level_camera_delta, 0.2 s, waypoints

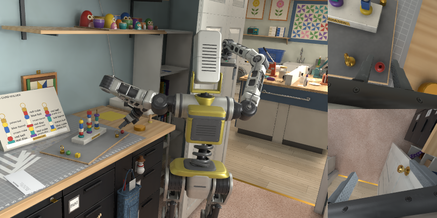R 408 325 1891, 0 100 0, -100 0 1, 110. L -215 657 1770, -63 74 23, 35 0 94, 38. Base. Camera 719, 2 29 96, 100 -7 0

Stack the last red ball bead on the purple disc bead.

R500500500 L501519500 B500500500
